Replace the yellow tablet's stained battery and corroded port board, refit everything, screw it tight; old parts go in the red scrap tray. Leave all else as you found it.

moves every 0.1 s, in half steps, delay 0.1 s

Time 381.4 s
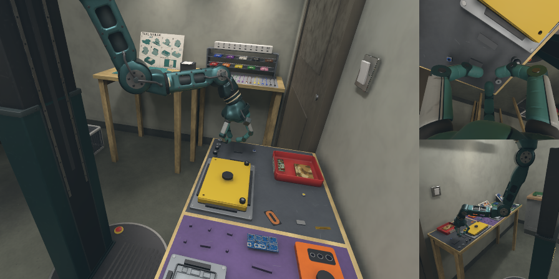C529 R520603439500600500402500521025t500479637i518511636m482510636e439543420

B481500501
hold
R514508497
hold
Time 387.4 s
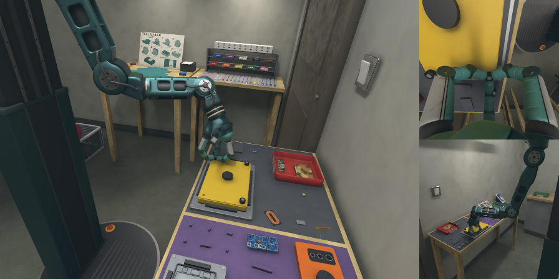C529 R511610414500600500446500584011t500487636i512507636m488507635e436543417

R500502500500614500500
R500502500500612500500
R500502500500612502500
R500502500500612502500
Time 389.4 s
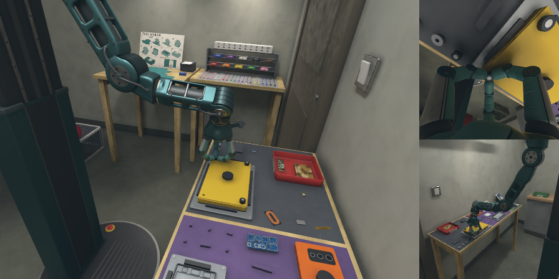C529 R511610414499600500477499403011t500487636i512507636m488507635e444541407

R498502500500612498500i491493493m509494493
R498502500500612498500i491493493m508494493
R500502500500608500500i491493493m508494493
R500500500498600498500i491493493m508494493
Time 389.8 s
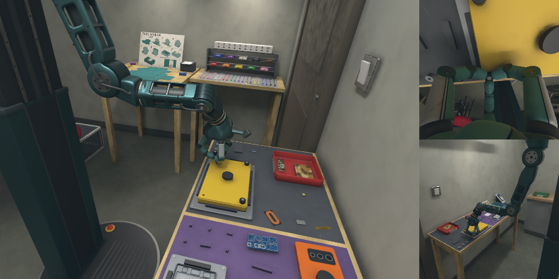C529 R511610414499600501410499456011t500487636i512507636m488507635e431545410

R500500500498570498500i491493493m508493493
R500500500500532498500i491493493m508493493
Ri491493493m508493493
Ri491493493m508493493
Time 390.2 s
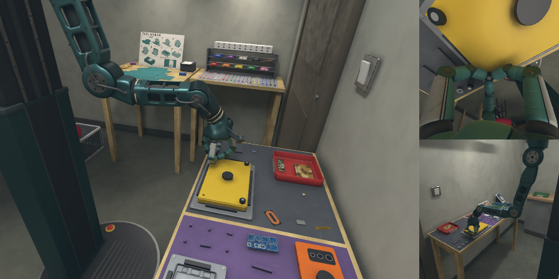C529 R511610414500600500403500477011t500487636i512507636m488507635e428546412

Ri492494494m508494495
R500500500500494500500t500502499i496497498m504497498
R500500500500488500500t500499500i499500500m499500500
R500502500500474500500t500499500i501500500
R500502500498456500500t500498500i501501500m498501500
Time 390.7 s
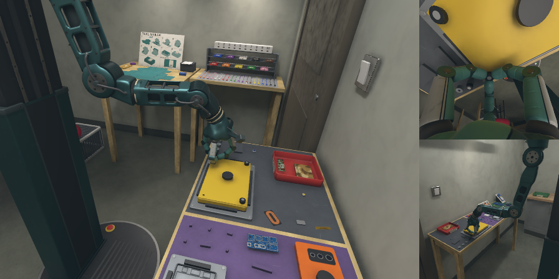C529 R511610414500600500404500471013t500485636i513507636m487507636e429545411

R500502500498430502500t500498500i502501500m498501500
R500502500500406502500t500496500i503502500m497502500
R502498500502394500500t500495500i505503500m497502500
R502498498502390500500i503502500
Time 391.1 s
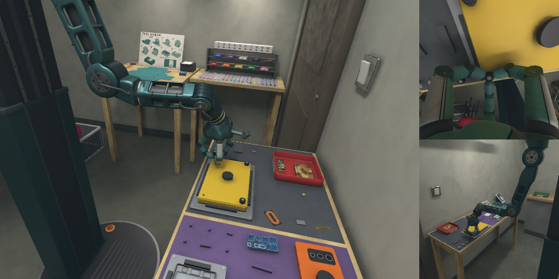C529 R511611414499600499433499426019t500482636i515509636m485509636e436544409

R502498498500388500500t500498500m498501501
R502500500500388500500
R502500500500388500500
R502498500500390500500
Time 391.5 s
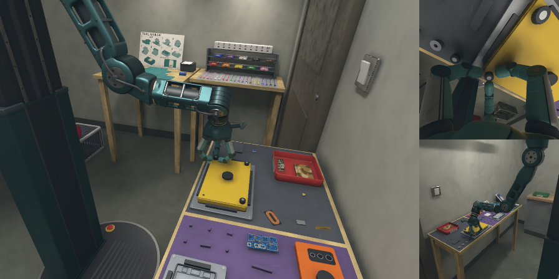C529 R511610414501600499507499400024t500479636i518510636m483510636e450537406

R500498502500390502500
R500500502500390502500
R500498500500388500500
R500498500500388500500
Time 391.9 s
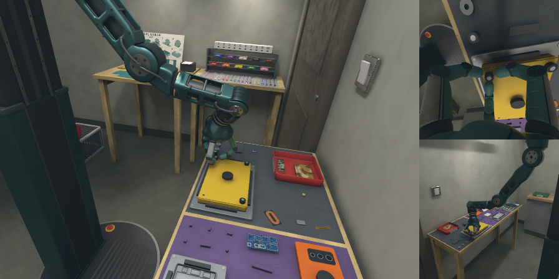C529 R511610414501600500582499443025t500479636i518510636m482510636e464528408

R500498502500390502500
R500500502500390502500
R500500502500388500500
R500500502500388500500
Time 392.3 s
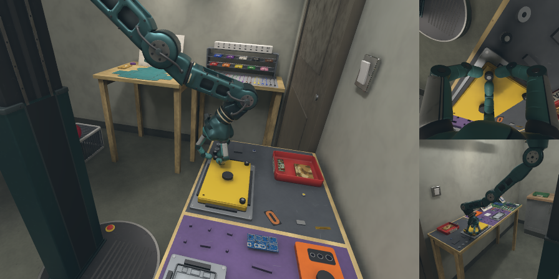C529 R511610414500600501600500509025t500479636i518510636m482510636e469524415

R498498500500390500500
R498500500498390500500
R498500500498390498500
R500500500500388498500
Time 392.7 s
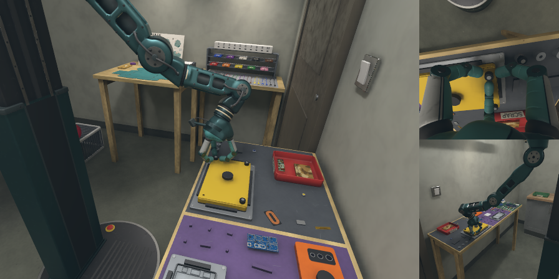C529 R512610414500600501563500578025t500479636i518510636m482510636e459531419

R498500500500388500500
R498500500500388500500
R498500500500390500500
R498500498500390500500
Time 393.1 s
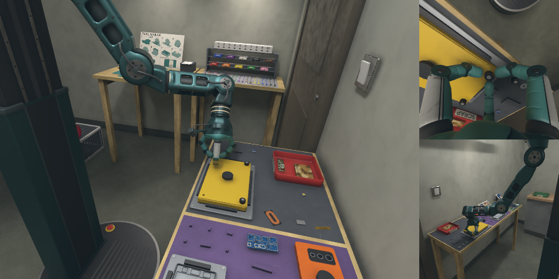C529 R511610415499600501478499597025t500479636i518510636m482510636e444540419

R498500498500390500500
R498500498500390498500
R500500500500392498500
R500500500500396498500
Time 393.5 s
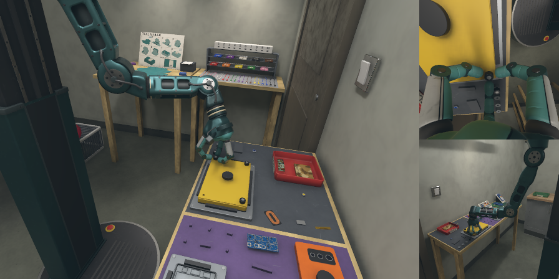C529 R511610415499600500420499560025t500479636i518510636m482510636e432545415

R502500498500420498500
R502500498500458498500
hold
hold
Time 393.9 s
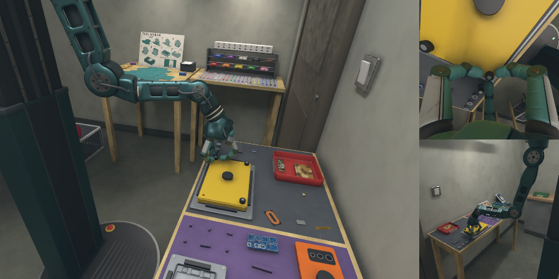C529 R512610414500600499402500518025t500479636i518510636m482510636e428546413

hold
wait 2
R498500498
hold
R498500500
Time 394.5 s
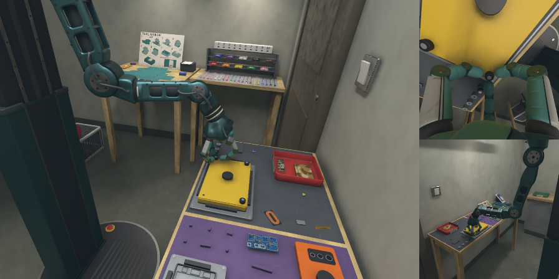C529 R511610414500600500402500519025t500479636i518510636m482510636e428546413

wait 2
Rt500504500i498499500m502499500
Rt500506500i496498500m504497500
Ri496498500
Rt500504500i496498500m504497500
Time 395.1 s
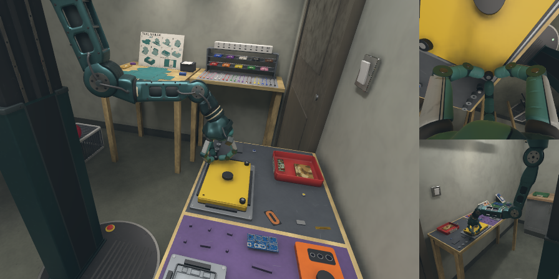C529 R511610414500600499402500519018t500483637i516509636m485509637e428546413

Rt500499500i496498500m504497500
Ri496498500m504497500
Rt500501499i499499499m502499499
Rt500505497i495497496m505497495
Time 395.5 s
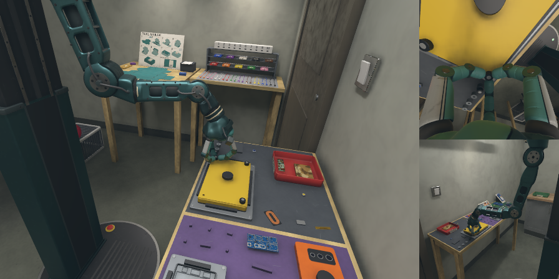C529 R511610414500600500402500519013t500483637i512507637m488507637e428546413

Rt500508495i492495493m509495492
Rt500508495i490494492m510494492
R500500500500506500500i491495493m509495493
R500498500500540500500
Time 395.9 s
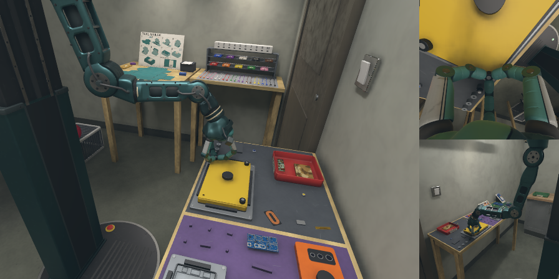C529 R511610414500600500402500519011t500485636i512507636m489507636e428546413

R500498500500578502500
R500500500500602500500
R500500500500612500500
R500498500500616498500
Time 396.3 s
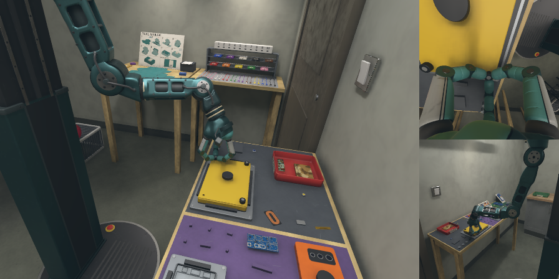C529 R511610415499600500435499576011t500485636i512507635m489507636e435544416

R500498500500616500500
R500498500500616500500
R500500500500618500500
R500498498500618500500
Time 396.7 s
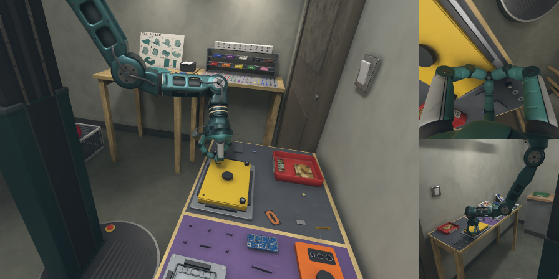C529 R511610415500600501502499600011t500485636i512507635m489507636e450537420

R498498498500616502500
R498498498500616502500
R498498498500616502500
R498498500500616500500
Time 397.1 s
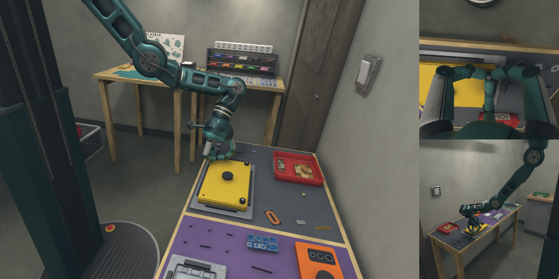C529 R511610414500600501576499565011t500485636i512507635m489507636e464528418

R498498500500616500500
R498498500500616500500
R498498500500616500500i491496494m510495494
R498500500502618500500
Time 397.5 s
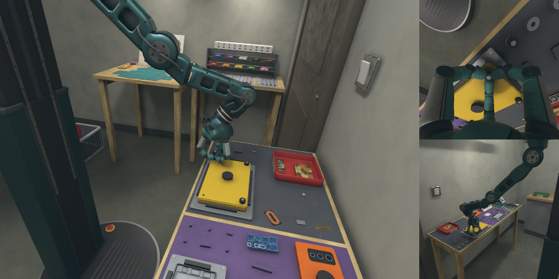C529 R511610414500600500599500488011t500486636i512507636m488507636e468525411

R498500500502618500500i491496494m510496493
R498500500500616498500i490496494m510496493
R498500500500616498500i490496493m510496493
R498500500500616498500i490496493m510496493
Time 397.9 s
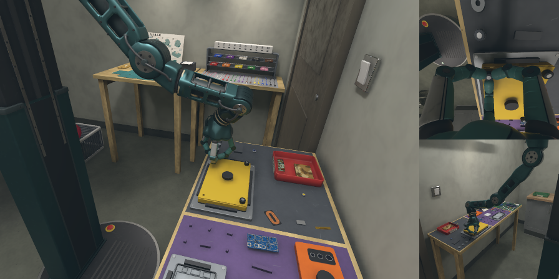C529 R511610414500600499548500412011t500486636i512507636m489507636e457533406

R498500500500618498500i490496493m510496493
R498500502500618498500i490496494m510496494
R498500502500618498500i490496494m510496494
R498500500499618496500i490496494m510496494
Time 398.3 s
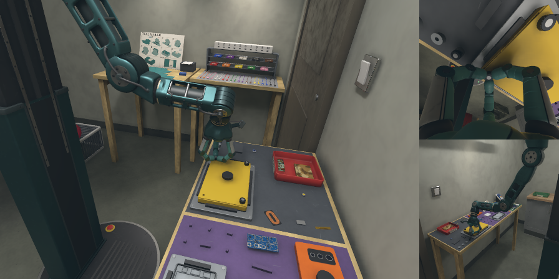C529 R511610414498600500467499405011t500486636i512507636m489506636e442541407

R498500500499618496500i490496493m510496493
R500500500497610496500i490496493m510496493
R500500500498604498500i490496493m510497493
R500498500497584496500i490497493m510497493
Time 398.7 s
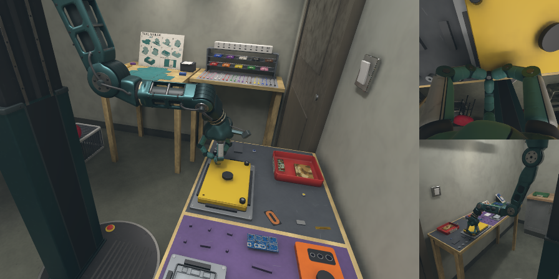C529 R511610414498600500414499449011t500486636i512507636m489506636e431545411

R500498500499548496500i490497493m510497493
Ri490497493m510497493
Ri490497494m510497494
Rt500505497i492498496m507498496
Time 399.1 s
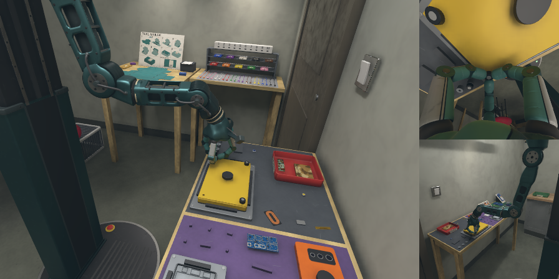C529 R511610415499600501403499478011t500486636i512507636m489506636e428546412

Ri493498496m507499496
Ri493498496m507499496
R502498500i492498496m507499496
R502496500i492498496m507499496
Ri492498495m507499495
Ri492498495m507499495
Ri492498495m507499495
Rt500504497i493499496m506499496
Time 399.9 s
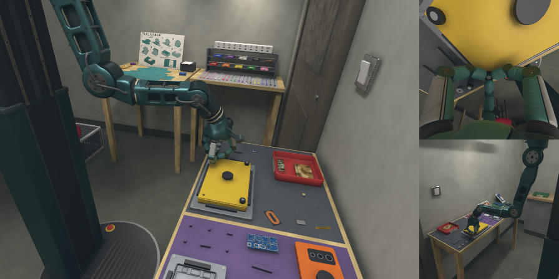C529 R511610415500600500403500477011t500485636i512507636m489507636e428546412

R500498500500496500500t500502499i497499499m503499499
R500498500500488500500t500499500i501500500m500500501
R500498498500472500500t500499500m499501500
R500498498500454500500t500498499i501501499m498501499
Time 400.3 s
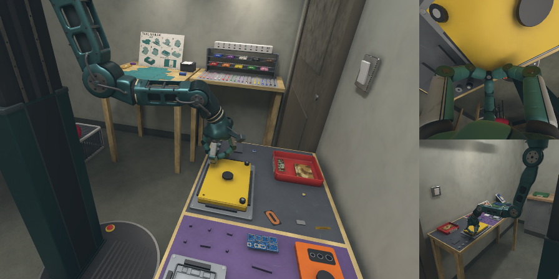C529 R511610414500600500405500468014t500484637i513508637m488507637e429545411

R500500498500428500500t500498499i502501499m498501499
R500502500500404500500t500496500i504502500m496502499
R502500500500392500500t500496500i504502500m496503500
R502500500500388500500
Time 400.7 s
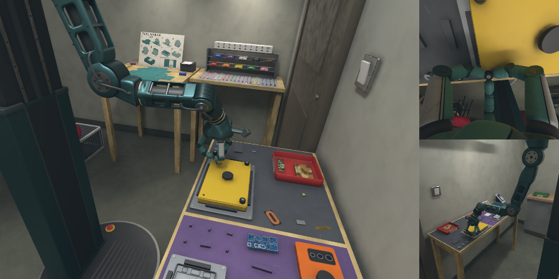C529 R511610414500600499442499419021t500480636i516509636m484509636e436543409

R502500500500388500500t500499500i502501500
R502500500500388500500
R500498500500390500500
R500498500500390502500
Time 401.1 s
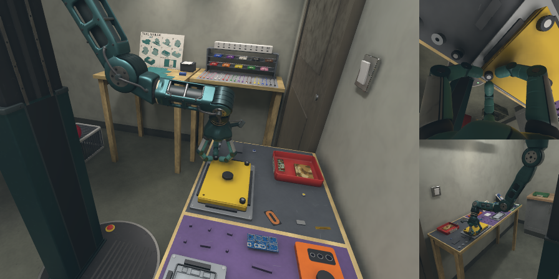C529 R511610414501600499518499402025t500479636i518510636m482510636e450537406

R500500500500388502500
R502500500500388502500
R500500502500390502500
R500498502500390500500
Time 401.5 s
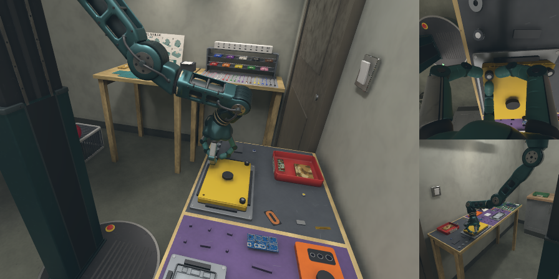C529 R511610414500600500583500445025t500479636i518510636m482510636e465528408

R500498502500390500500
R500498502500388500500
R500498502500388500500
R498500500500388500500
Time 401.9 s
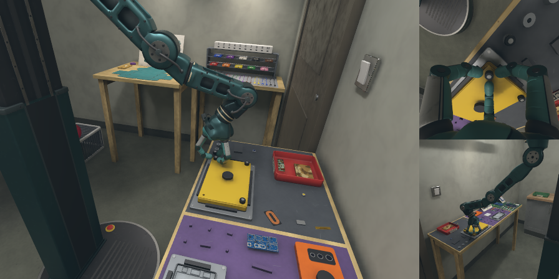C529 R512610414501600501598499521025t500479636i518510636m482510636e468524415

R498500500498390500500
R500500500498390500500
R500500500500390500500
R498500500500388500500
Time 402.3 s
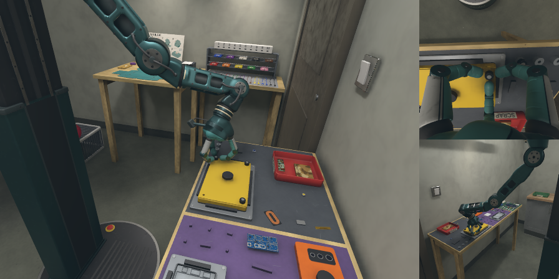C529 R512610414500600501553499585025t500479636i518510636m482510636e459532419

R498500500500390500500
R498500500500390498500
R498500500500390498500
R498502498498388500500
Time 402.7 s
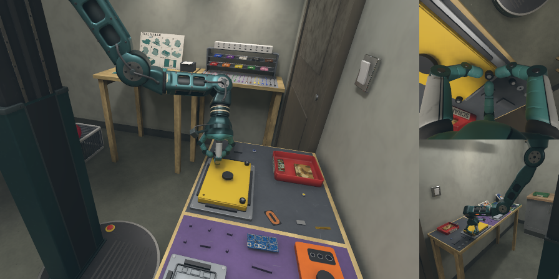C529 R511610415500600500467499594025t500479636i518510636m482510636e444540419

R498502498500388500500
R498500498500390500500
R500500500500394498500
R500500500500396498500
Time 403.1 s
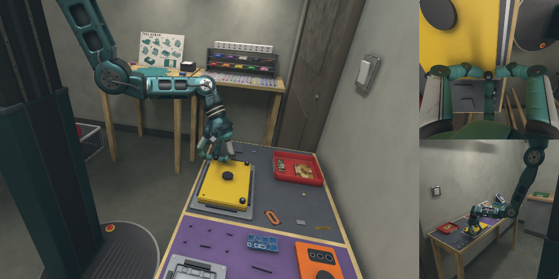C529 R511610415499600500410500543025t500479636i518510636m482510636e432545415

R502500498502422498500
R502498498500464498500
hold
R500502500500500500500
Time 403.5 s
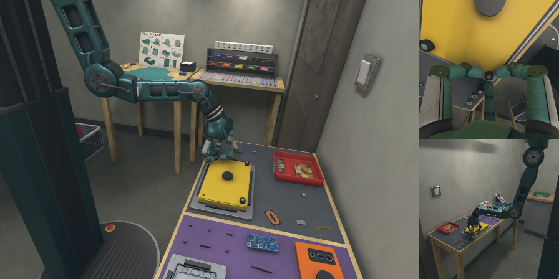C529 R511609414500600499402500519025t500479636i518510636m482510636e428546413

R500502500
Rt500501500
Rt500505500i496498500m504498500
hold
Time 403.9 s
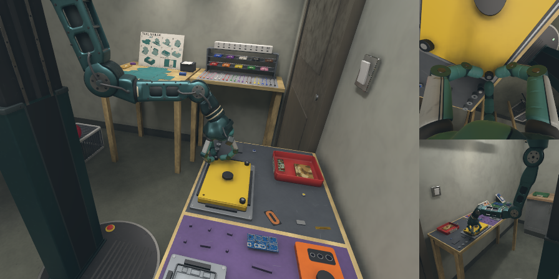C529 R511610414500600500402500519023t500481636i517510636m483510636e428546413

Rt500504500i496498500m504498500
Rt500504500i496498500m504497500
Ri496498500m504497500
Rt500499500i496498500m500500499
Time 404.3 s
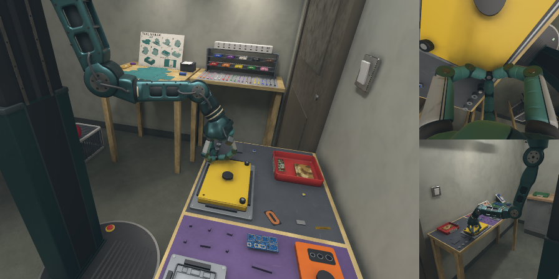C529 R511610414500600500402500519013t500484636i512507637m487508637e428546413

Rt500500499i498499499m502499498
Rt500504497i495497495m506496495
Rt500506497i494496495m508495495
hold
R500500500500524502500t500504498
R498500500500564502500
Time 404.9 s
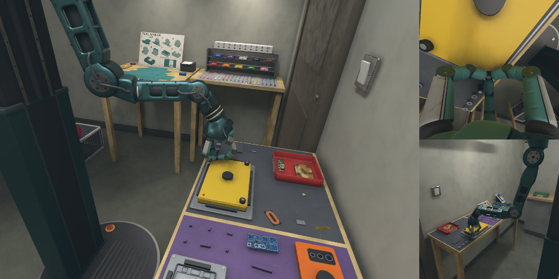C529 R511610414499600500405499531011t500486636i511507636m488507636e429545413

R500500500500594500500
R500500500500608500500t500505497i494496495m508495495
R500500500500614500500i493496495m509494494
R502500500500618500500t500506496i492495494m510494493
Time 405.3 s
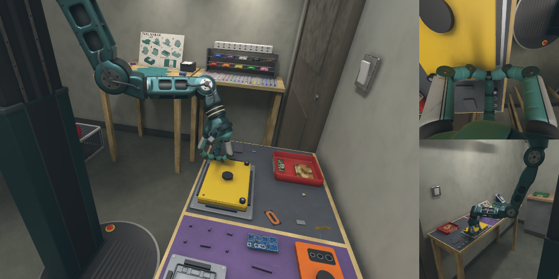C529 R511610414499600501445499583011t500486636i511507636m488507636e437543417

R502500500498618500500
R502500500498616500500m510494493
R502500500500616500500
R502500500502618500500
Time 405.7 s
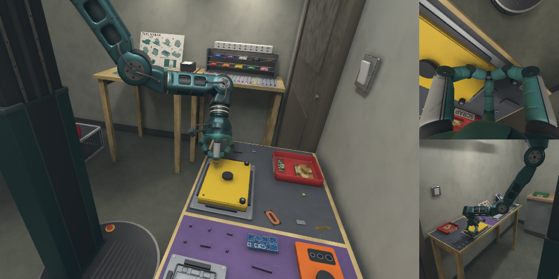C529 R511610414500600500525500597011t500486635i511507636m488507636e452536420

R502500500502618502500
R502500500502616502500
R502500500502616502500
R500500500502618500500
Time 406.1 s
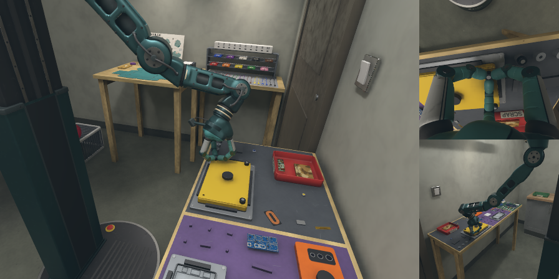C529 R511610414500600500593500537011t500486635i511507636m488507636e466526417

R500500498502618500500
R500500498502618500500
R500500498502618500500
R500500500502618500500
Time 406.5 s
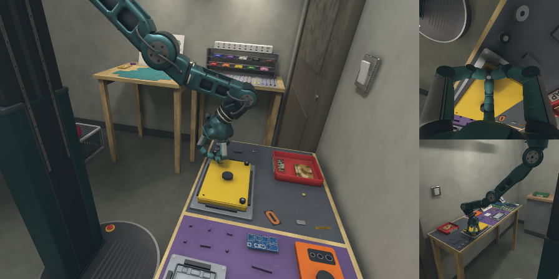C529 R511610414500600499590500456011t500486635i511507636m488507636e467526410

R500500500502618498500
R500500500502618498500
R500500500504618497500
R500500500504618497500
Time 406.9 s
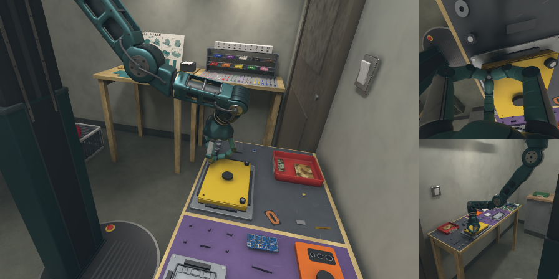C529 R511610414499600499528499404011t500486635i511507636m488507636e455534406

R500500500501620496500
R500500500501618496500m509493492
R500500500502618498500m509493492
R500500500502618498500m509493492
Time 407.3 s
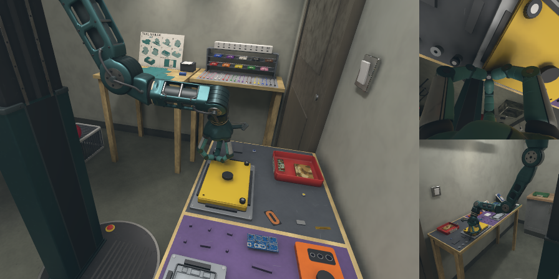C529 R511610414499600499456499410011t500486635i511507636m488507636e440542408

R500500500499616496500m509493492
R500500500499608496500m509493492
R500500500499598496500m509493493
R500500502499564496500m509493493
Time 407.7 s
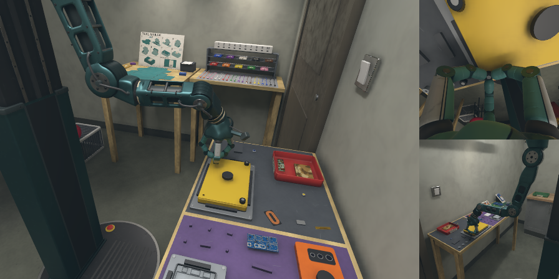C529 R511610414499600500406499466011t500486635i511507636m488507636e430545411

Rm509493493
Ri492494493m509493492
Rt500505497i493495495m507494494
Rt500504498i495496496m506495495
Ri495496496m506495495
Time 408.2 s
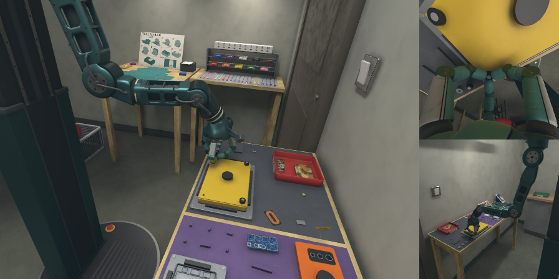C529 R511610414500600499403500477011t500486636i512507636m488507636e428546412

R502500500502498500500t500502499i497498498m503497498
R502500500502494500500t500501500i499500500m501500500
R500500500500480500500t500499500i501500500m499500500
R500500502498462500500t500498500i501501500m499501500
R500500500500438500500t500498499i502501499m498501499
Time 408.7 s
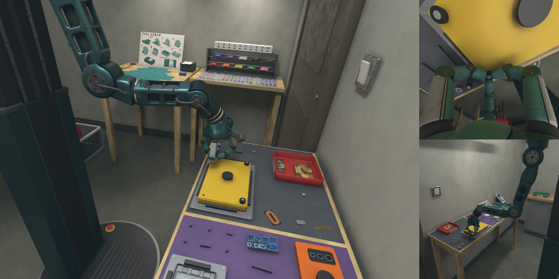C529 R511610414500600500406500467013t500485636i513507636m487508637e429545411

R500500500500412500500t500497500i502501500m498501500
R502500500500396500500t500496500i505503500m496502500
R504500499500390500500i504502500
R504500499500388500500
